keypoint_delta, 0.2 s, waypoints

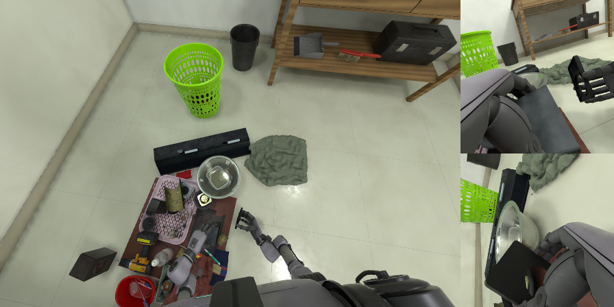R 56 952 -28, -94 -6 35, 24 61 75, 72, tips 15 3 125, 24 90 125, 5 90 125, -15 90 122, -36 84 109. L -100 937 -103, 48 86 20, -19 33 -93, 90, tips 14 8 123, 25 -100 125, 5 -95 126, -15 -93 122, -36 -84 110. Base. Head -9 69. Camera 1104, 0 93 36, 100 0 0

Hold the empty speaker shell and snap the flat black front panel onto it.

R500500501504509511496490488t503541493i498476498m500487498r500493500l500500500 L510510521515494557513468512t503455501i498524502m500526496r501505500l499497499 B500500500 E500500
